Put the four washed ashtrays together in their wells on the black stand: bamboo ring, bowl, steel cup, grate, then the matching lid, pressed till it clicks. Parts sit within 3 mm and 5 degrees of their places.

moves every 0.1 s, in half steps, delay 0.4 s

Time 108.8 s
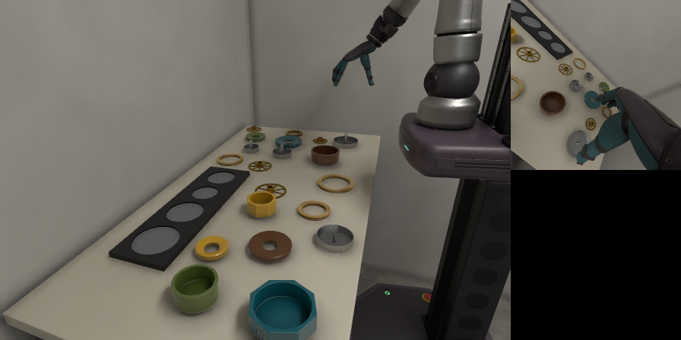C525 R582556541500600500402500521096t515488623i521606624m504606625r487607622l472604602e616455466

hold
B500505495
B501518484
B502534470
B504548459
B505553454
B504550456
B503538465
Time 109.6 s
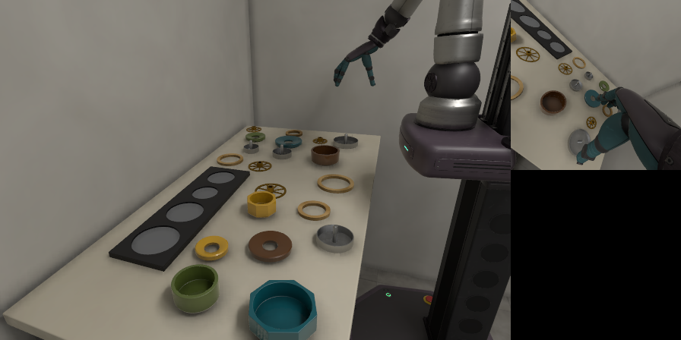C525 R584556537500600499403500525096t515488623i521606624m504606625r487607622l472604602e615455461

B502522480
hold
hold
hold
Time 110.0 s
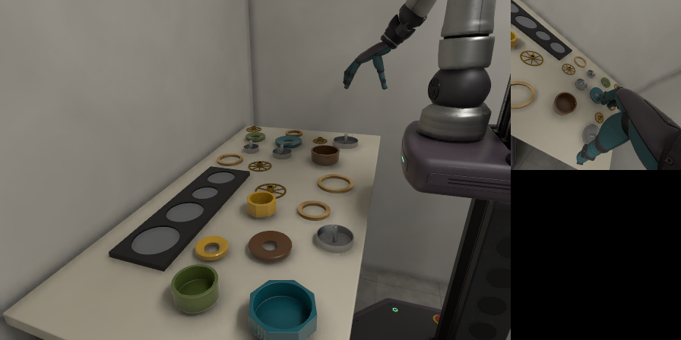C525 R588556521500600500407500537096t515488623i521606624m504606625r487607622l472604602e610455443

hold
hold
hold
hold
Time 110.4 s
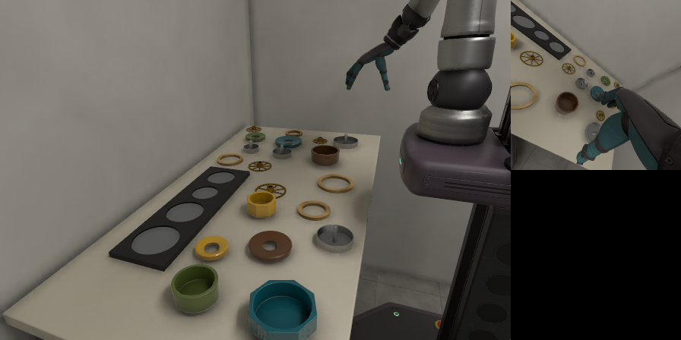C525 R589556522500600500408500538096t515488623i521606624m504606625r487607622l472604602e609455442

hold
hold
Ri499500500m500493500r500499500
Ri497500500m500467494r500480501l501492504
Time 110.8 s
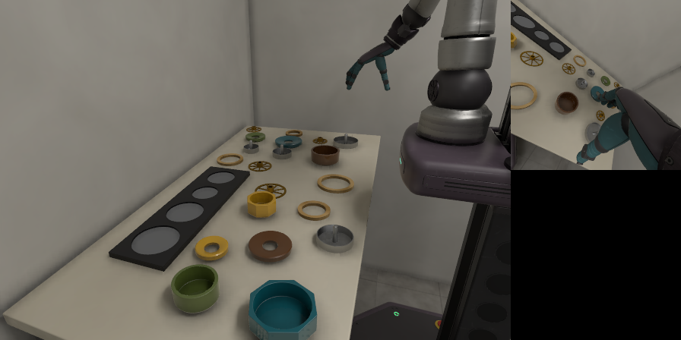C525 R589556521500600500408500538096t515488623i521606624m504606625r487607622l472604602e609455442

Ri495500500m501444473r501448487l503463506
Ri495500500m502448457r502437457l507439486
Rm501471460r502457447l506446461
Rr502485460l505472455
Rm501497492r501498486l501495473
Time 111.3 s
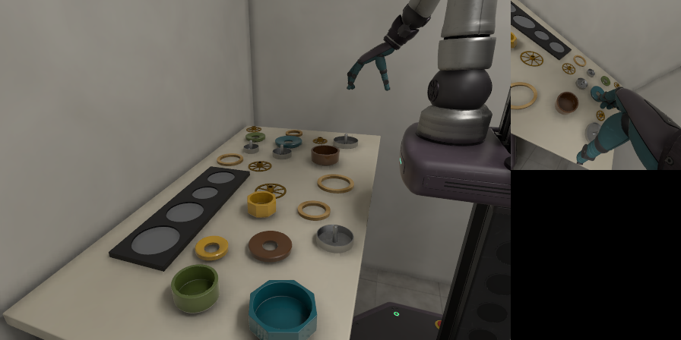C525 R589556521500600500408500538086t515488623i518605624m505572618r488583622l473592608e609455442

Rm501500494r500500498l500500491
Rr500500498
R494506510500502500500t500510501i500484501m500501497r500501496l500500496
R481518531500506500500t500512501i500483498
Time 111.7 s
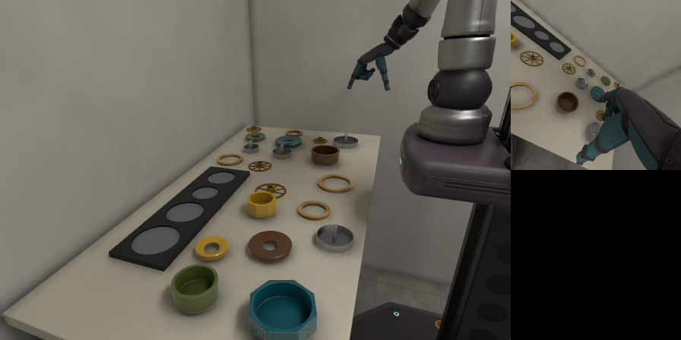C525 R589556521500600500408500538071t515488623i515605624m506543579r490540569l479538565e609455442

R463534559500510500500t500513501i500485496
R446550588500518500500t500510497i501486483
R433562605500522500500t500511490i501489485
R428568615500528500500t501513483i501490489
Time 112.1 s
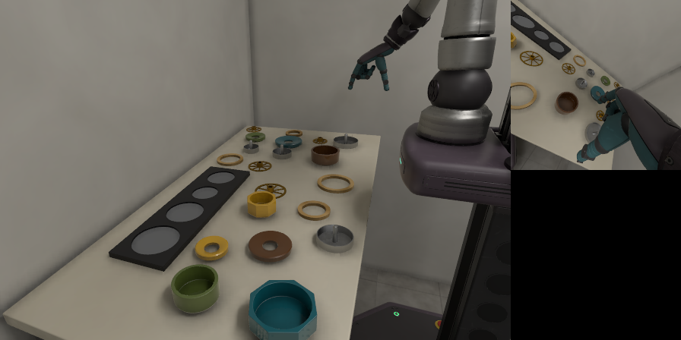C525 R588557522500600500408500539057t515496624i515592625m506544574r490540566l479539561e609455444

R426570617502532500500t500510485i501491497
R424568618502536500500t501511491i501489500
R424568618502538501500t501511497i501495500
R424568618502540501500t501511499i500496500
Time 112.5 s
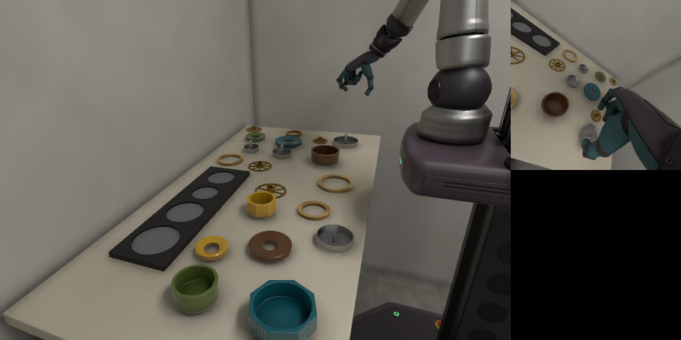C525 R579565537500600499412501548034t516511616i516576608m506544574r490540566l479539560e607459459

R425570620502542501500t500501499i501497498l500501499
R425570620502542500500t500497500i500498500
R425568620502542500500t501500500
R424568618502540500500t501503500
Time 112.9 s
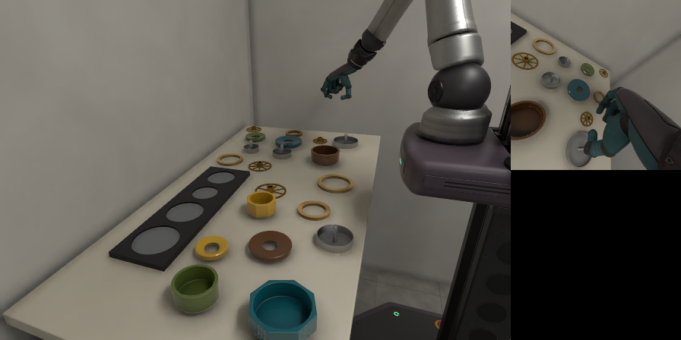C525 R567576555500600499423501564016t517524607i517568608m506544574r490540566l479539560e601466476

R424568618504540499500t500504500
R426570617504538499500t500502499i501497499
R426572617504536499500t500507497i501492496m500500497r500500498l501500498
R428576615502532501500t500501499i500498499m500499500r500500501l501500500
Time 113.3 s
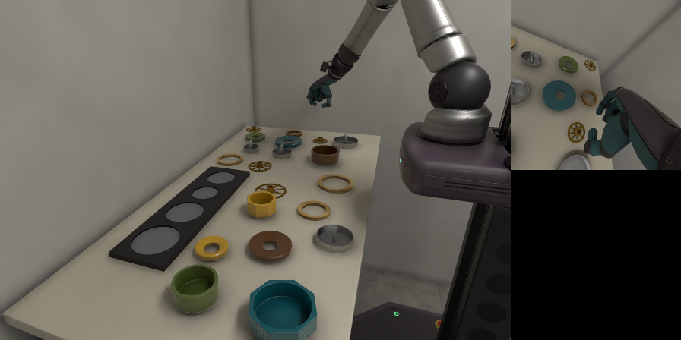C525 R556587574500600498439501579015t518525607i517566608m506544574r490540566l478539559e588479489

R429584606502526501500t500501501i499503501m500500501r500500501
R437592594502520501500t500498502i499505502
R448596575502514500500
R465588548502510500500
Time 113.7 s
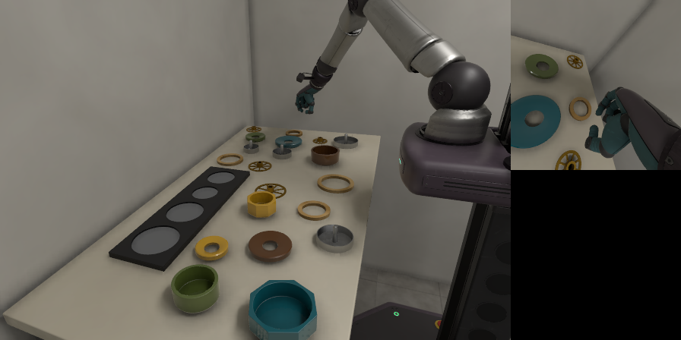C525 R545599593500600499456501590007t518530605i518561606m506543572r490540565l479539558e570498497

R480570526
R492542510
hold
hold
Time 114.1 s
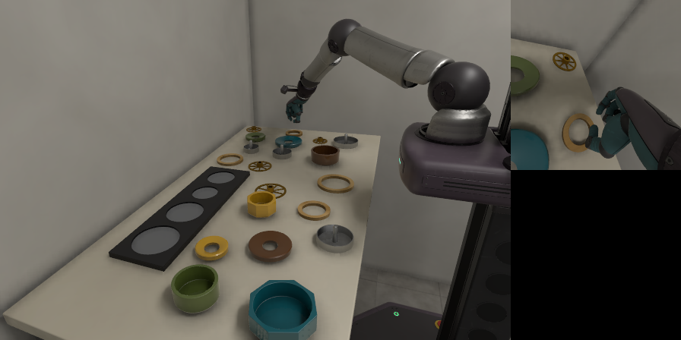C525 R535615606500600499465501594011t518528606i517566608m506544574r490540566l479539559e563522503

hold
hold
hold
hold
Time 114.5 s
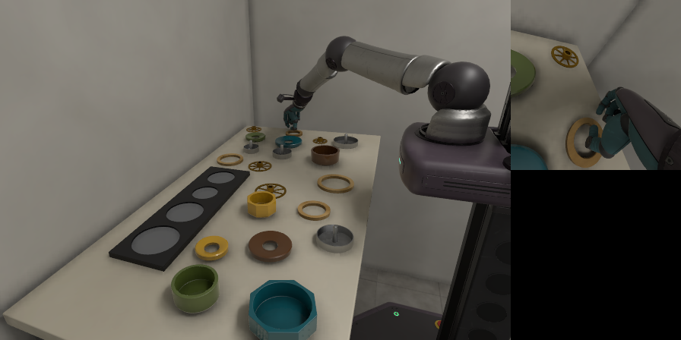C525 R535619608500600500466500594011t518528606i517566608m506544574r490540566l479539559e562528504

hold
R503496495
hold
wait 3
R502506500
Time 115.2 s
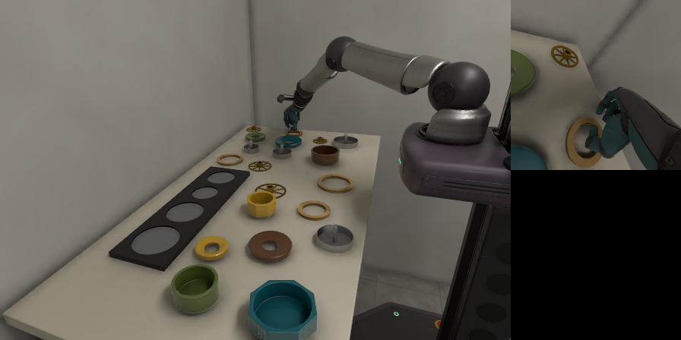C525 R535619607500600500466500594011t518528606i517566608m506544574r490540566l479539559e562528504

R504516501
R504524501
R504522499
R501516498
hold
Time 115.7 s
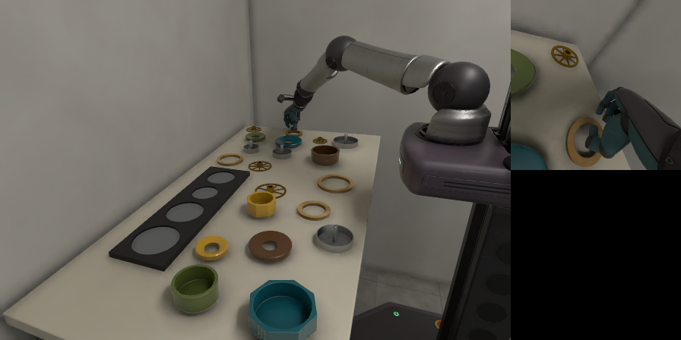C525 R535620607500600500466500594011t518528606i517566608m506544574r490540566l479539559e563529505

hold
R501498498t500505500i501495500
hold
hold
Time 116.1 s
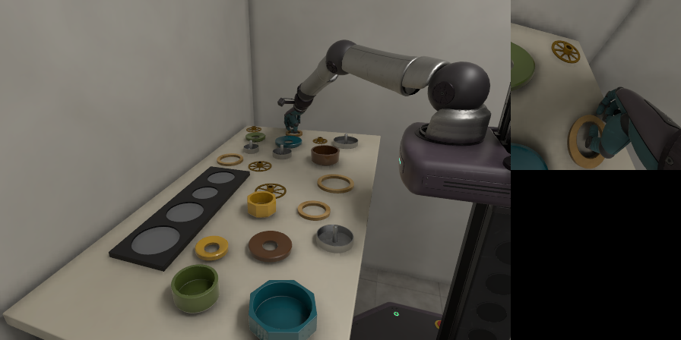C525 R535623608500600500466500594011t518528606i517566608m506544574r490540566l479539559e563531505

Rt500502500i500495500
Ri500495500
Rt500501500i500495500
Rt500503500i501495500
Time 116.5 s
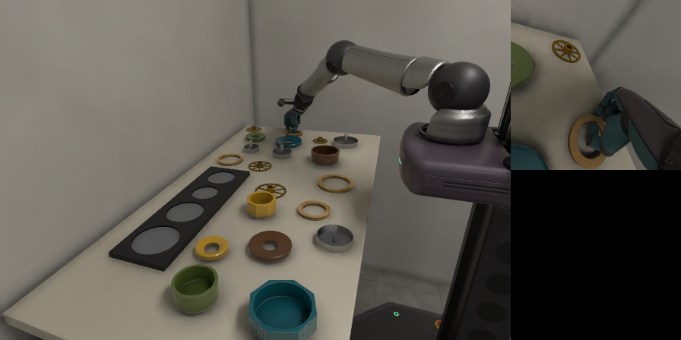C525 R535623608500600500466500594005t518532607i518561608m506544574r490540566l479539559e563531505

Rt500500499i500499499m500500499
Rt501503498i501497498m500500497r500500497l500500498
Rt501504497i501497497
Rt501505498i501496498m500500497r500500497l500500497
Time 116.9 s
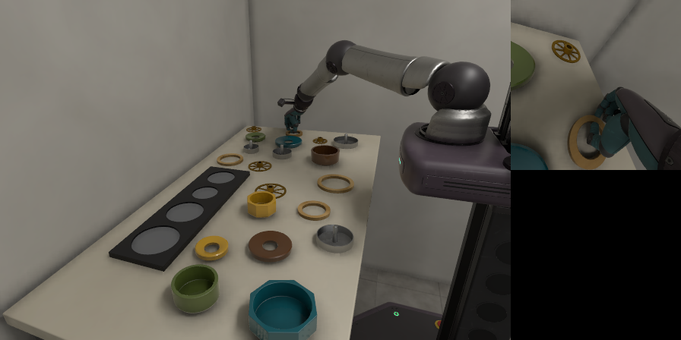C525 R535623608500600500466500594002t517533607i518557608m506544574r490540566l479539559e563531505

R501492498m500500497r500500497
R501484498i500495498m500500497r500500497l501501498
R501474498m500500497r500500497l501501498
R501468498m500500497r500500497l500501498
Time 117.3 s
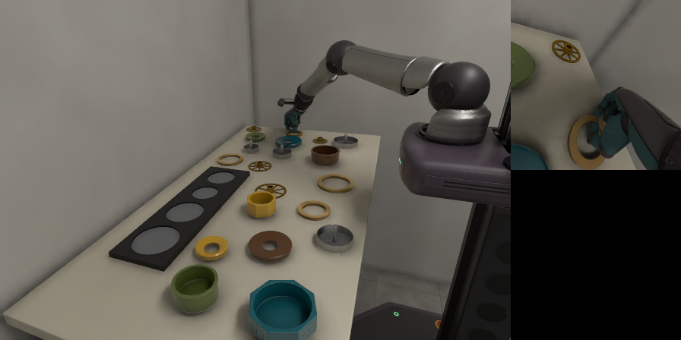C525 R535623608500600500466500594001t518534606i519557607m506544571r490540563l479540557e563531505

R501466498
R501470498t500505498m500500497r500501497l500500498
R501478498
Rm500500497l500501498
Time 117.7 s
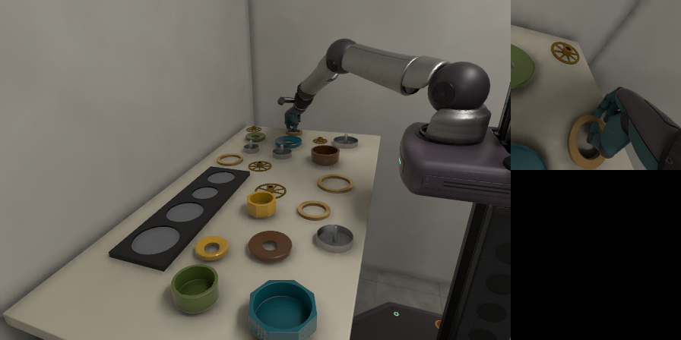C525 R535620608500600500466500594001t518534606i519556608m506544568r490540560l479541554e563529505

hold
Rm500501498r499501499
hold
hold
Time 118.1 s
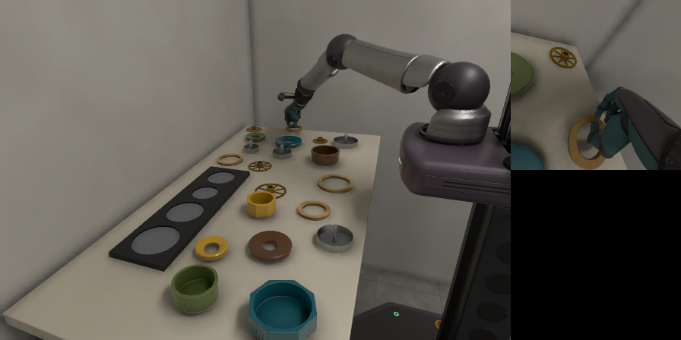C525 R535617608500600500466500594001t518534606i519556608m506544564r490541557l479541552e563527504

R489478482500498500500r500501499l500500499e484480483
R478462462500496500500
R455454429502492500500
R441458401502488500500
R427472380500484500500
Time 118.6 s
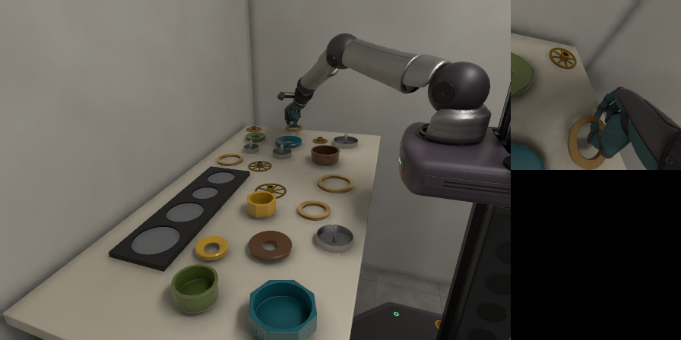C525 R535615607500600500465500594001t518534606i519556608m506545563r490542556l478542551e563526504

R423482371500482500500
R420490367500480500500
R417494366500478500500
R417496364500474500500
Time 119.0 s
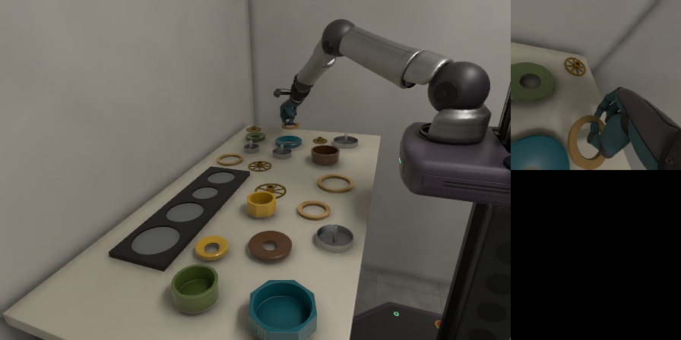C525 R527610595500600501461500592001t518534606i519556608m506545563r490543556l478542551e557513496

R417498366500474500500
R419498366500472502500
R420498367500472502500
R420496367500470502500
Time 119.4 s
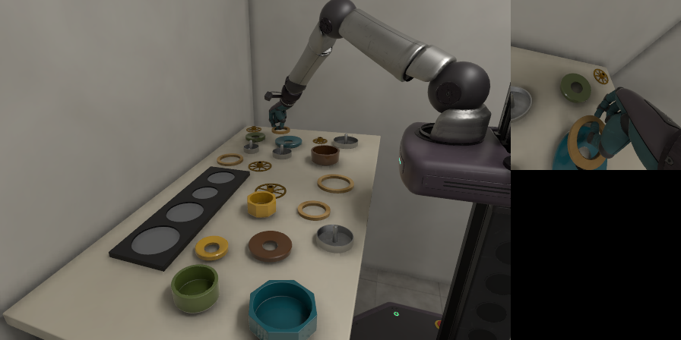C525 R513609572500600501449499586001t518534606i519556608m506545563r490543556l478542551e554502487

R418496368500470500500
R418496368500470500500
R418498368500470500500
R418496368499470502500
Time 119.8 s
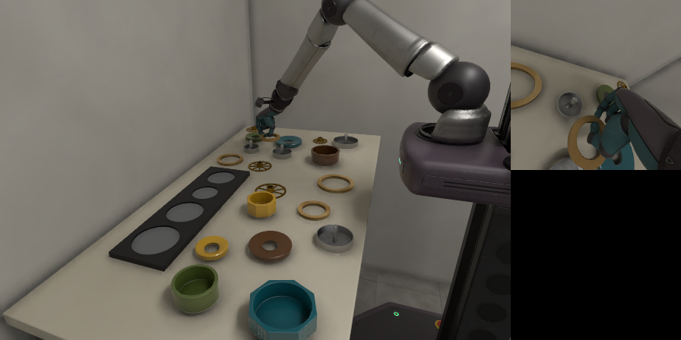C525 R501609554499600501438498579001t518534606i519556608m506545563r490543556l478542551e555494482

R420496367499470502500
R420496367500470502500
R420498367500472502500
R418498368500472502500
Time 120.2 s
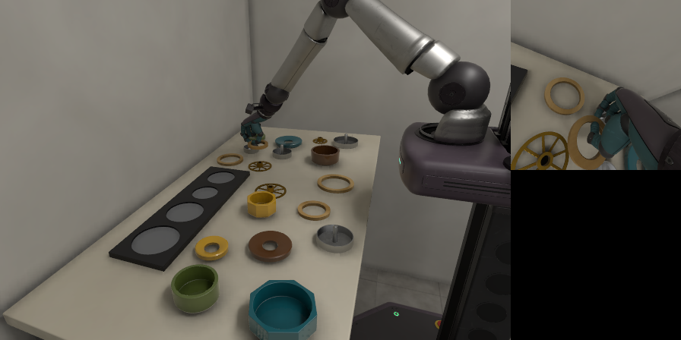C525 R488609534499600501426498568001t518534606i519556608m506545563r490543556l478542551e552491476

R418498368500474500500
R418498368500474500500
R420498367500476500500
R420500369500478502500
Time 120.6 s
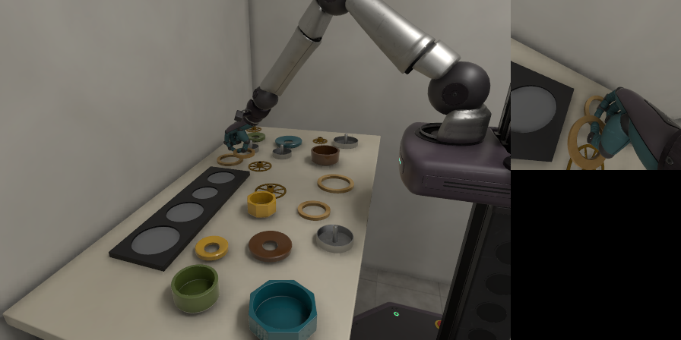C525 R475608514498600501417497555001t518534606i519556608m506545563r490543556l478542551e548490469

R420504369500480502500e451524403
R424516375500482502500
R428528384500484502500
R445540411
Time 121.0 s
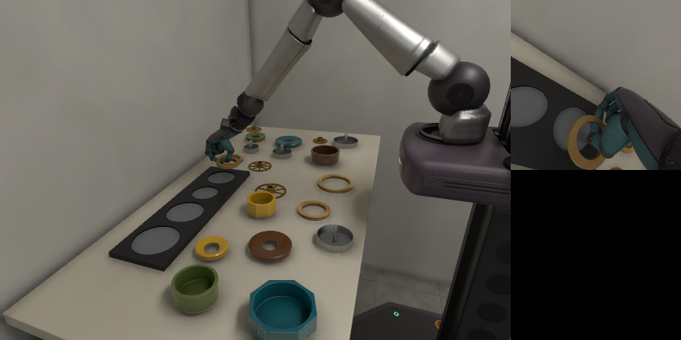C525 R462608493498600501410497544001t518534606i519556608m506545563r490543556l478542551e541491457

R464546439500494500500
R482536467500496500500
hold
hold
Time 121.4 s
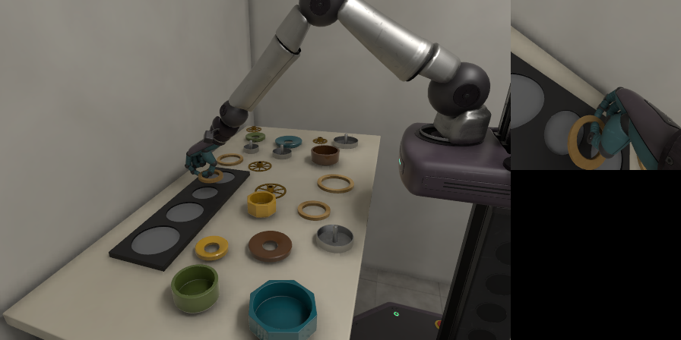C525 R451612475497600501407497536001t518534606i519556608m506545563r490543556l478542551e534496443

hold
hold
hold
hold
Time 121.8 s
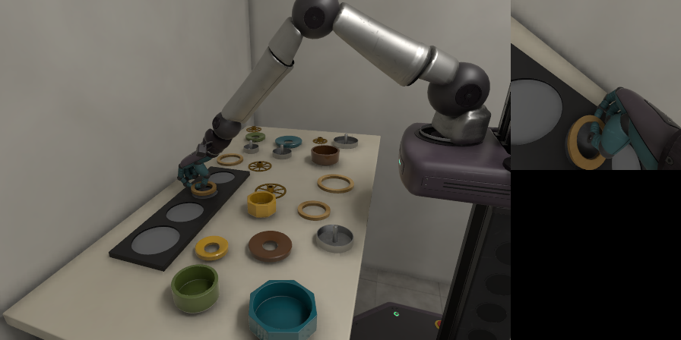C525 R448617471497600501406497534001t518534606i519556608m506545563r490543556l478542551e532500441

R503498503
R503500503
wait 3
R504504501
R504508501
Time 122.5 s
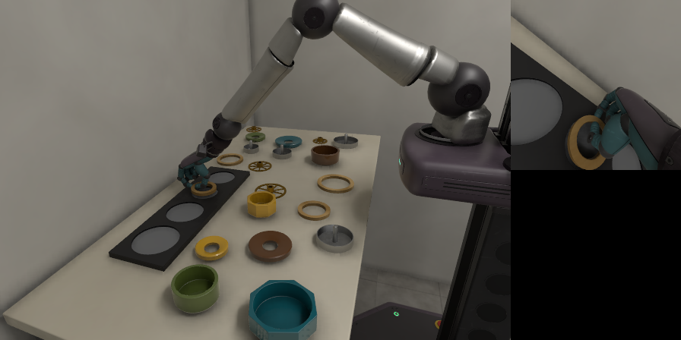C525 R448617471497600501406497534001t518534606i519556608m506545563r490543556l478542551e532501442

R504514501
R504514501
hold
hold
hold
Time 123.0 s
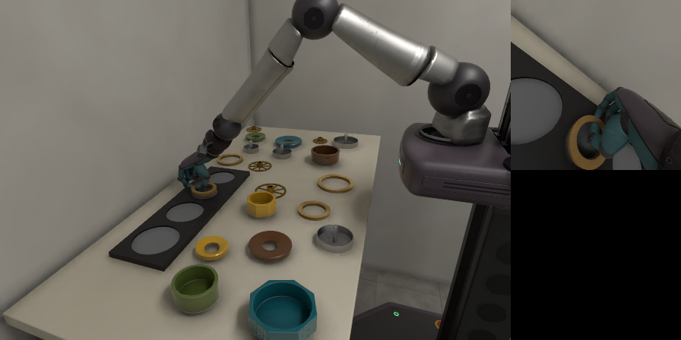C525 R448618471497600501406497534001t518534606i519556608m506545563r490543556l478542551e531501442

Rt501503498i501496498
Rt500501499i500499499
R502498501t500499500i500501500
Rt500496501i500503500
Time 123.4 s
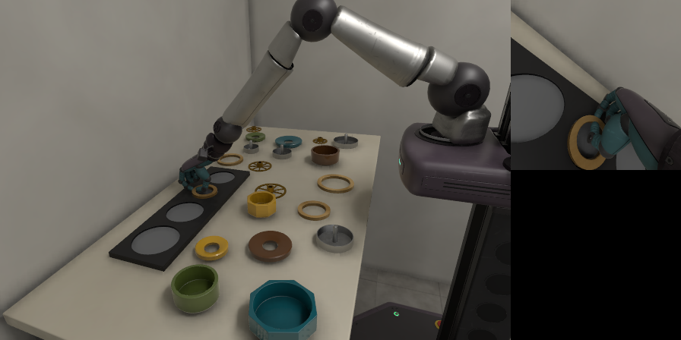C525 R448619471497600501406497534001t518534606i519556608m506545563r490543556l478542551e531502443

Rt500494501i500505500
Rt500494500i499508500m500499505r500500503l501499504
Rt500498499i499506500m500499506r500499503l500499503
Ri499503500m500500506r500498507l501498506
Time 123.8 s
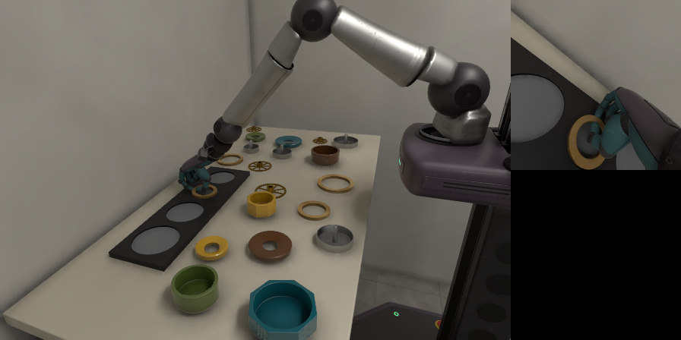C525 R448620471497600501406497534003t518533606i518558608m506545563r490543556l478542551e531502443

Rt500502500m500500506r500499504l500499503
R502496501m500500505l500500503
R504492501m500499504r500500502l500500502
R510474498m500500502
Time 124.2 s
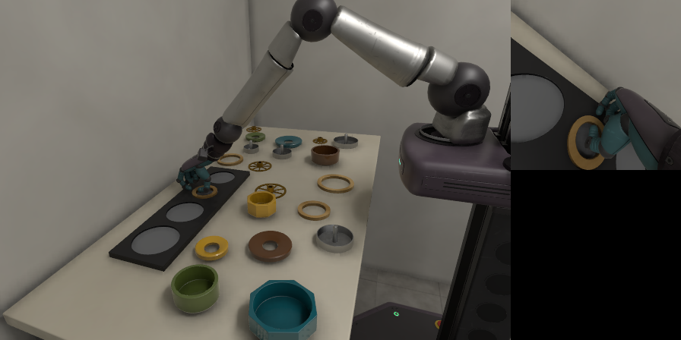C525 R448619471497600501406497534011t518528606i518565608m506544569r490541561l478540555e531502443

R525456492500498500500t500499500i500501500r500500502
R556446478500492500500m500500501r500500502l501500501
R592448463500484500500
R620458452500474498500
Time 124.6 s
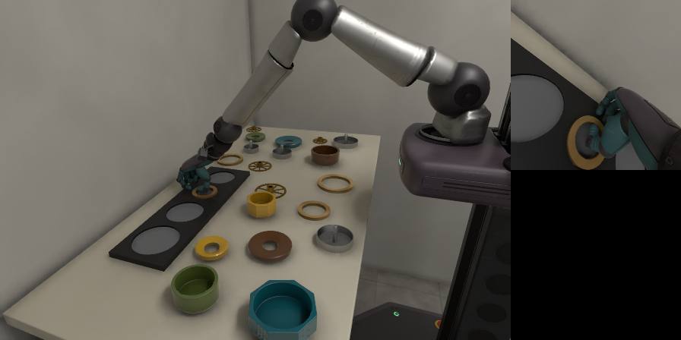C525 R449619471497600501406497534009t518529607i517565608m506543573r490541563l478540558e532501443

R634466442500468498500r500499501l500499501
R641474436500462498500
R642480434500458498500
R644482433500456498500
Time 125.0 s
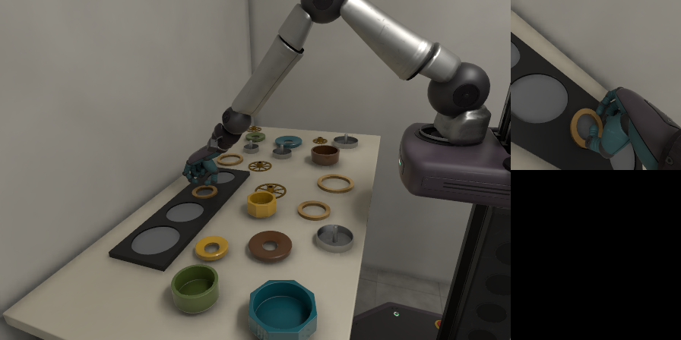C525 R462611465497600501403497526011t518528606i518566608m507543574r490541565l479540559e541490451

R645484435500454498500
R645488435500454498500
R645490435500456498500e586490571
R645498435498460499500e576498566
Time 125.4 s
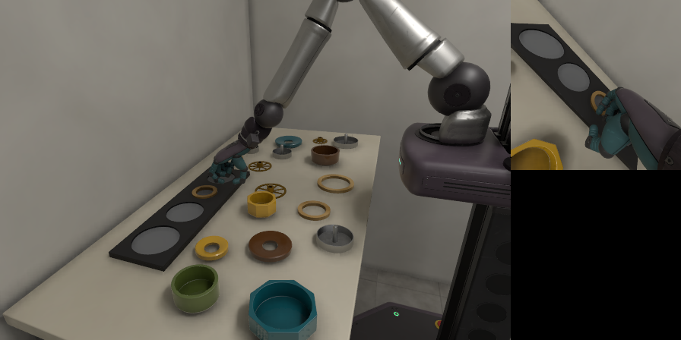C525 R481608457498600501400498508011t518528607i518566608m507543574r490540566l478539560e555482467

R641508438498464499500e562506561
R630528443498470499500e535526557
R610548452500478498500e506548558
R576562467500486498500e481566556
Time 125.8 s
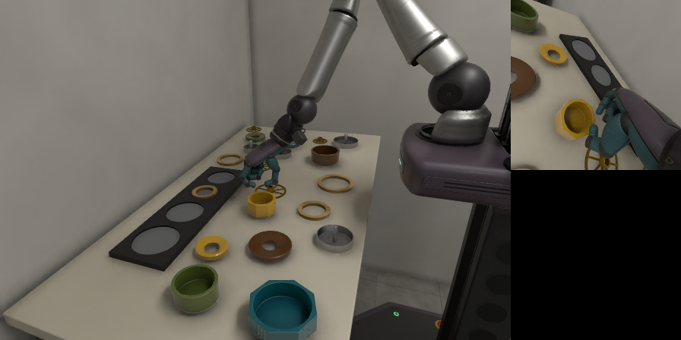C525 R503606447499600501401499484011t518528607i518566608m507543574r490540566l478539560e569479478

R545564481500492498500
R522548490
hold
hold
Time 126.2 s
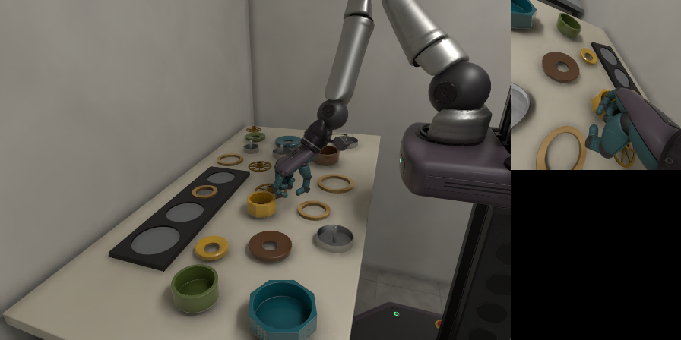C525 R521612439499600500404499471011t518528607i518566608m507543574r490540566l478539560e572485487

hold
hold
hold
hold
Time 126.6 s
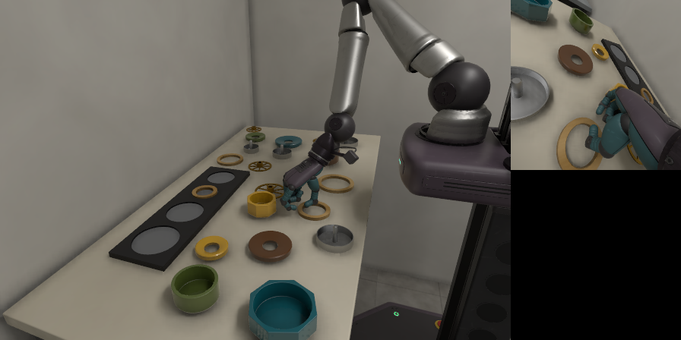C525 R524618438500600500405500469011t518528607i518566608m507543574r490540566l478539560e569491491

hold
R500498500
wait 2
R502510500
R502522500
R502528500
R502524500
R502516500
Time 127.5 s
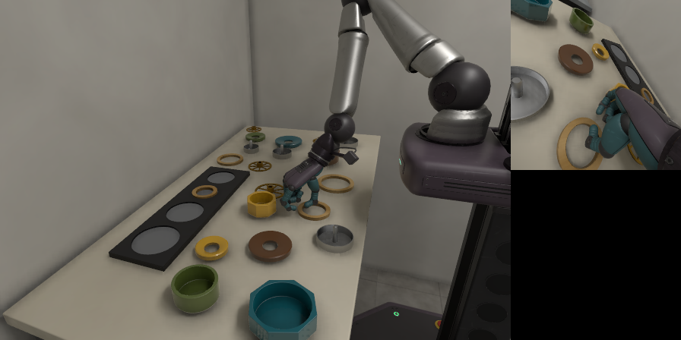C525 R524618438500600500405500469011t518528607i518566608m507543574r490540566l478539560e568492491

R502508500
hold
Rt500505500i501495500
hold
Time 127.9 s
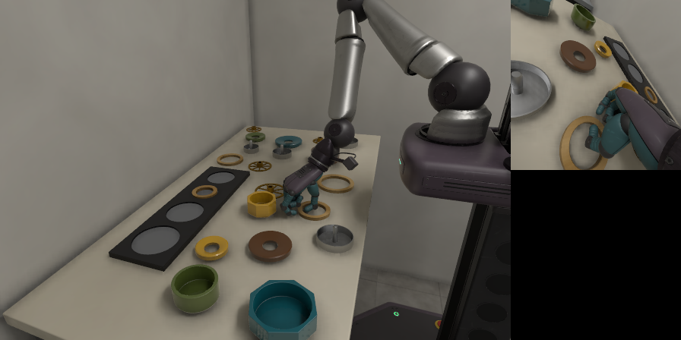C525 R524622438500600500405500469011t518528607i518566608m507543574r490540566l478539560e566496493

Ri501495500
Ri500495500
Ri500495500
Rt500501500i500495500
